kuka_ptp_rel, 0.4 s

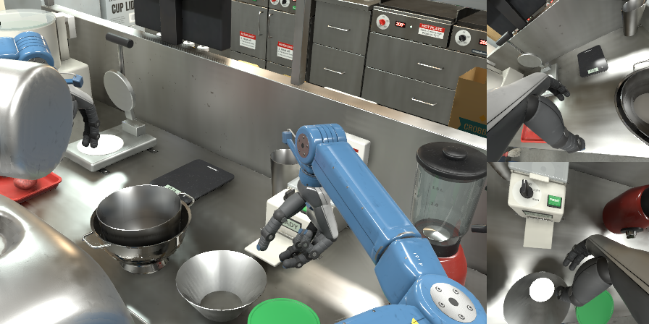R joints 77 18 -72 84 81 -102 94, 698 54 130, -58 33 -75, 65 -37 -67, 55, tips 21 28 177, 34 104 178, 9 104 178, -14 57 94, -30 55 84. L joints 22 104 -19 115 84 -68 46, 571 613 234, -16 -6 -99, -91 -38 17, 115, tips 21 2 177, 34 -135 178, 9 -134 178, -14 -57 93, -30 -55 85. Torso joints 405. Camera -124 -545 906, 67 57 -48, 66 -75 2

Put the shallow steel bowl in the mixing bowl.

R: PTP_REL {A1 -0.31, A2 -0.11, A3 -0.13, A4 0.15, A5 -0.24, A6 0.22, A7 0.20}
R: GRIP(49.3)
R: SET_thumb({thumb_x -0.3, thumb_y 3.5, thumb_z 0.0})
R: SET_index({index_x 0.0, index_y -2.6, index_z -0.5})
R: SET_middle({middle_x 0.0, middle_y -3.9, middle_z 0.0})
L: GRIP(115.2)
